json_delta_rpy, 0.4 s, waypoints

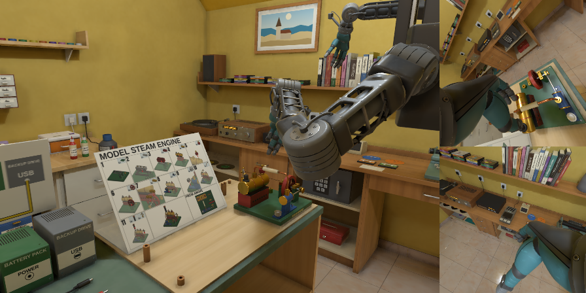R 492 -417 559, 36 33 -87, 4 -94 -34, 96, tips 15 -12 123, 21 106 124, 4 106 125, -13 107 122. L 418 209 237, 24 31 -92, -34 91 22, 42, tips 15 -19 124, 24 -75 126, 6 -75 125, -10 -40 66. Base. Camera -122 1103 503, 64 -73 -24, -75 -66 1

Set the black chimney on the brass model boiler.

{"right": {"position": {"x": 0.1, "y": -0.1, "z": 0.2}}, "left": {"position": {"x": 52.0, "y": 1.2, "z": 2.6}, "rotation": {"roll": -15.2, "pitch": -1.9, "yaw": 24.5}, "thumb": {"thumb_x": 0.2, "thumb_y": -0.3, "thumb_z": 0.1}, "index": {"index_x": 0.0, "index_y": 0.7, "index_z": 0.0}, "middle": {"middle_x": 0.0, "middle_y": 0.5, "middle_z": 0.1}, "ring": {"ring_x": 0.0, "ring_y": -0.1, "ring_z": -0.6}}, "base": {"forward": -0.1, "left": 0.0, "turn_left": 0.0}}
